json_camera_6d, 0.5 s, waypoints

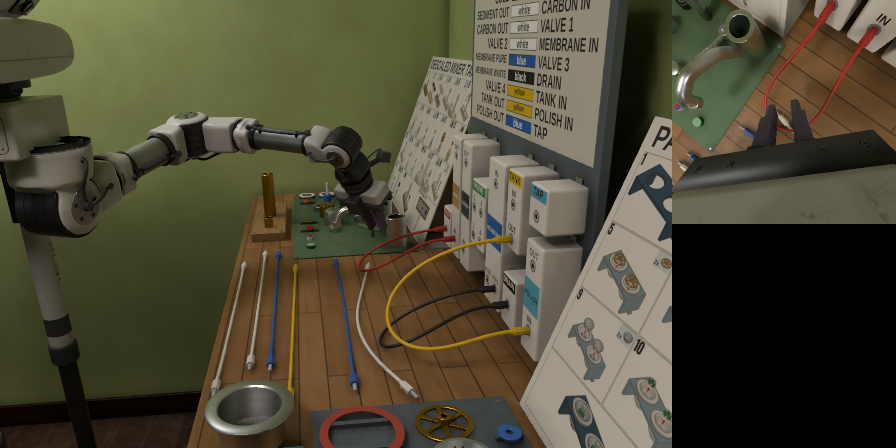R 91 2 1256, 35 68 64, 78 16 -60, 20. Base. Camera 505, -4 -95 -31
{"arm": {"position": [0.091, 0.002, 1.256], "rotation": [0.515, -0.712, 0.478, 0.782, 0.161, -0.603], "gripper": 0.020}, "base": [0.000, 0.000, 0.000]}

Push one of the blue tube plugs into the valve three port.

{"arm": {"position": [0.017, 0.009, 1.281], "rotation": [0.028, -0.751, 0.660, 0.998, -0.020, -0.065], "gripper": 0.020}, "base": [0.000, 0.000, 0.000]}
